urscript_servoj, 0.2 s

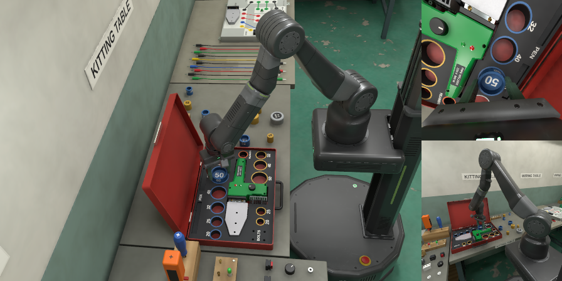R joints -32 49 92 0 39 92, 504 197 44, 0 0 -100, 87 50 0, 58. Torso joints 435. Base. Camera 313 1118 1191, 15 -68 -72, -99 -12 -9
servoj([-0.5501, 0.8471, 1.6056, 0.0015, 0.6844, 1.5978])
rq_move(120)
set_torso([0.435])
set_base([0.000, 0.000, 0.0000])

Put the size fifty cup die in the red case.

servoj([-0.5504, 0.8529, 1.6067, 0.0016, 0.6771, 1.5980])
rq_move(143)
